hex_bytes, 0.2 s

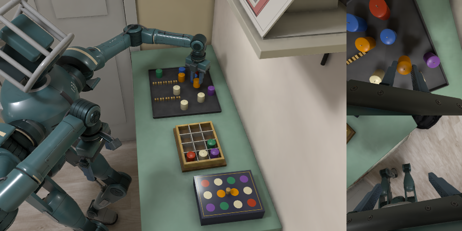R -232 772 566, 0 100 0, -30 0 -95, 110. L 102 971 1194, 0 100 1, 81 0 -58, 33. Base. Camera 1865, -1 71 70, 100 1 0

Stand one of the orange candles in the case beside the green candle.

8008008008008008000007A58406D5800800800C16800800800
